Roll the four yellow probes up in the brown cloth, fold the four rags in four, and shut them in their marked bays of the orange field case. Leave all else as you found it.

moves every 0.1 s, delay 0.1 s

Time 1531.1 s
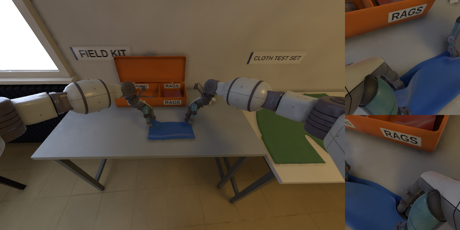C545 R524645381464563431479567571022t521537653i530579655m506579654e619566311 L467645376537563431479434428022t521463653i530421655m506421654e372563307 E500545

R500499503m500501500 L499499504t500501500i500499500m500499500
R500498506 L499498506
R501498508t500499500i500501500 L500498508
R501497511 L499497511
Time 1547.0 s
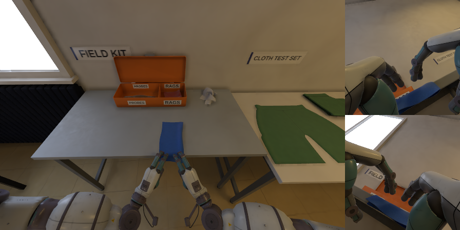C545 R507659319461543581482410539088t521504653i530612655m506612655e639619240 L487660319538543582482590461084t521494653i530389655m506390654e359608261 E500545

hold
Rt500501500
R500499502 L499500502
R500499504501500500500i500499500m500499500 L499500504501500499500t500499500i500501500m500501500
R500500506 L499500506502499499500
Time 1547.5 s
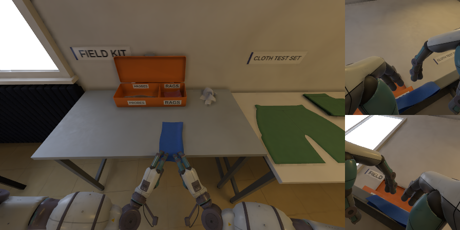C545 R507659320461542582482409538087t521504653i530612655m506612655e639619241 L487660320538543582482590461087t521496653i530388655m506388654e359608261 E500545

R501500507502500501500t500501500 L500500506
R501500507i500499500m500499500 L500500507502500499500i500501500m500501500
R501500506501501501500t500501500 L500500507t500499500
R500499506501501501500m500499500 L499500506502500499500
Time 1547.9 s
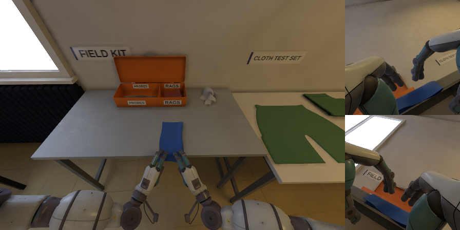C545 R507659323461540583483408536085t521505653i530611655m506611655e638619242 L486660323538540583483592463085t521495653i530389655m506389654e360609262 E500545

R500499506502500501500t500501500i500499500 L499500506i500501500m500501500e502499505
R500500506m500499500 L499500506501500499500t500499500
R500500506501500500500t500501500i500499500 L500500507501500499500i500501500
R501500506501500500500t500501500i500499500m500499500 L500501506502500500500t500497500i500502500m500501500
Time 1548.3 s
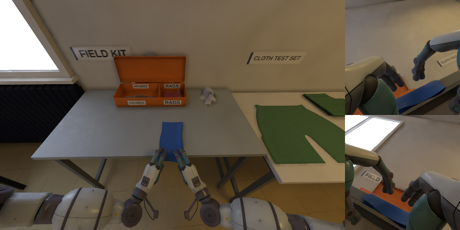C545 R507659325460538583484408535084t521506653i530610654m506610655e637620243 L486660325539538584485592465084t521494653i530390655m506390654e360609263 E500545

R501500506502500500500i500499500 L499500506502500500500t500499500i500501500
R501500506t500501500m500499500 L499500506502500499500t500499500m500501500
R500499506501500501500t500502500i500499500 L499500506t500499500i500501500m500501500
R500499506501500501500t500504500i500498500m500499500 L500500506501499499500t500497500i500502500
